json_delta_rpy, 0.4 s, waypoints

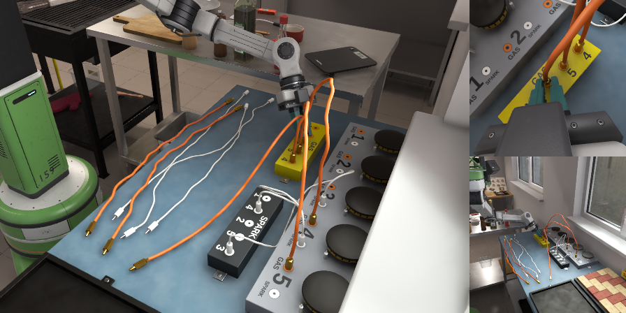R 869 205 68, 48 -41 -78, -64 -77 1, 13. Base. Camera 1153 -726 721, -37 70 -61, 88 48 1

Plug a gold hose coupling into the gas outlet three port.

{"arm": {"position": {"x": -1.1, "y": -0.6, "z": -15.1}, "rotation": {"roll": 0.7, "pitch": -0.2, "yaw": 0.0}, "grip": 0.00}, "base": {"forward": 0.0, "left": 0.1, "turn_left": 0.0}}
